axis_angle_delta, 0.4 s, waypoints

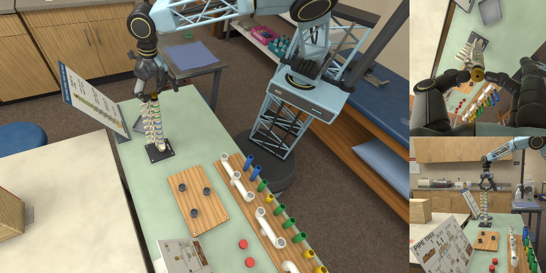R 703 -390 379, 0 0 -100, -100 -1 0, 26, tips 0 -26 157, 30 98 176, 0 23 159, -30 94 176. Base. Camera 1106 129 934, -53 -34 -78, -62 78 8

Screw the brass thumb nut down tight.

position: -0.1 0.0 -0.1; rotation: 0.03 0.12 0.99 0.7; gripper: 3.5; thumb: 0.0 -0.4 0.0; index: 0.0 0.5 -0.3; middle: 0.0 0.4 0.0; ring: 0.0 0.5 -0.3
base: 0.0 0.0 0.0
